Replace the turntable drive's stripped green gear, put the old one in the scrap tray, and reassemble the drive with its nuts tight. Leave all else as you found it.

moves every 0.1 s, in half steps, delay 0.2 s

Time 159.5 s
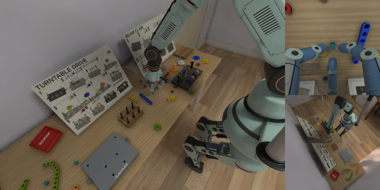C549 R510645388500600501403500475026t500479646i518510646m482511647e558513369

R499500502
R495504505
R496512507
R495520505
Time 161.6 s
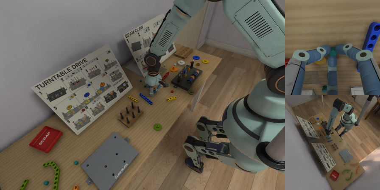C549 R508653389500600501403500474012t500487647i513508647m488507648e554518371

Ri489494494m511494494
Rm511495494
hold
hold
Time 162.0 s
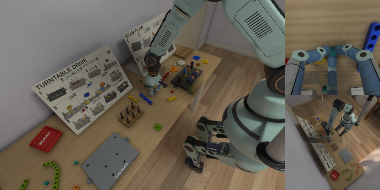C549 R508653389500600501403500474009t500488646i512507646m489505646e554518371

R500496500
R500490500
R500482500
R504476501
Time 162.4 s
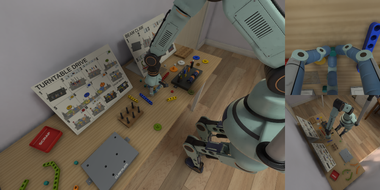C549 R509652389500600501403500474009t500488646i512507646m489506646e554517371

R523476503
R545482505498500499500
R558490508
R560498508
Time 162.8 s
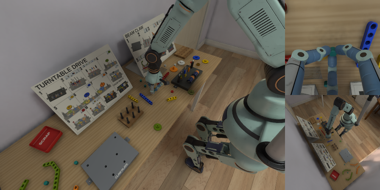C549 R513647390500600500403500474009t500488646i512507646m489506646e559513371

R551508506t500507497i490493494
R538516505
R521524503
R506526501
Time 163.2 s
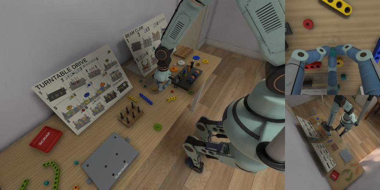C549 R524648391500600500403500474009t500488646i512507646m490506646e563510372

R500520500
R500512500
R500506500
hold
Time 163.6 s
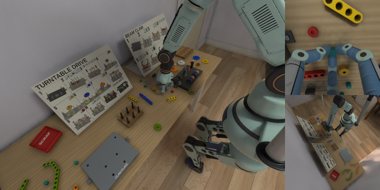C549 R525653391500600499403500474009t500487646i512507646m490506646e560513374

Rm510496495
hold
Rt500506497i492495495m508497496
R500502500500502500500t500502499i497498499m503499499
R500502500500504500500t500499500i501500500m499500500
R500500500500500500500t500497500i503501500m497501500
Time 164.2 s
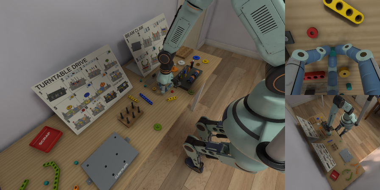C549 R525653391500600500403500475010t500487646i513507646m490506646e560513374

Rt500495500i504502500m496502500
Rt500488500i510506500m489507500
R500500500500502500500t500491500i507505500m491506500
R500496500
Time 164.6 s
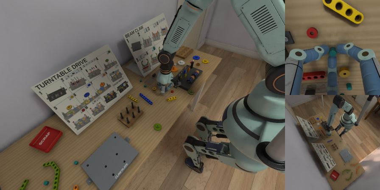C549 R525653391500600500403500475026t500478646i519510646m483510646e560513374

R500488500500498500500i501501500
R500478500
R502468500500494500500
R512454499500474500500
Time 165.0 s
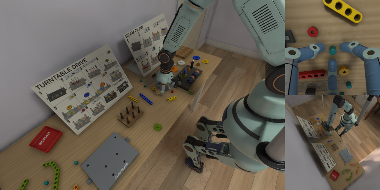C549 R525651391500600500403500475034t500475646i522512646m478513646e562511373

R526446498500452500500
R546458495500444500500
R562476493500440500500
R566490492500442500500
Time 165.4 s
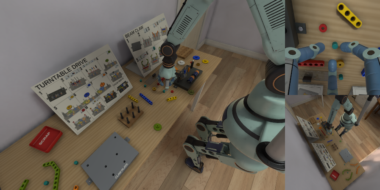C549 R531641391500600500415500447034t500475646i522512646m478513646e570503369

R562498493500448498500
R554500493500456498500
R544500495500464500500
R530500497502476500500
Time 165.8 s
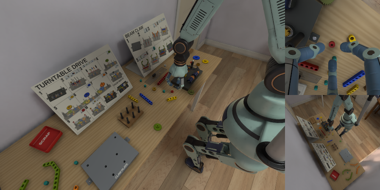C549 R544639389500600500442499419034t500475646i522512646m478513646e577499368

R518500498501486498500
hold
R502500500500498500500
hold
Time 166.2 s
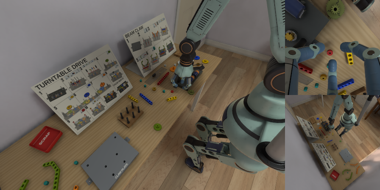C549 R549639388500600500453500412034t500475646i522512646m478513646e579498368

hold
B499500500
B490500501
B476500502
R505498497500500500500 B465500502
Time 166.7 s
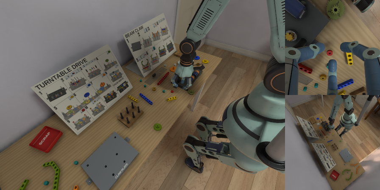C549 R549640388500600500453500412034t500475646i522512646m478513646e580498367

B464500502
B474500502
R497502503
hold
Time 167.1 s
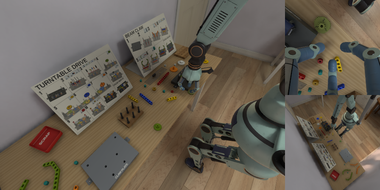C549 R560639378500600500453500411034t500475646i522512646m478513646e590498358

hold
hold
hold
hold
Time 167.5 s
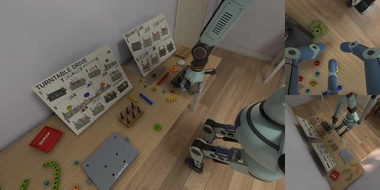C549 R560640378500600500454500411034t500475646i522512646m478513646e590498358

hold
R506500509
R514500517
R526502529
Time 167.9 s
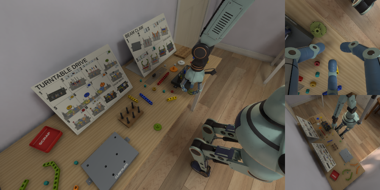C549 R560640378500600500454500411034t500475646i522512646m478513646e590498358

R534506537
R531516534500502500500
R521524526
R510524514
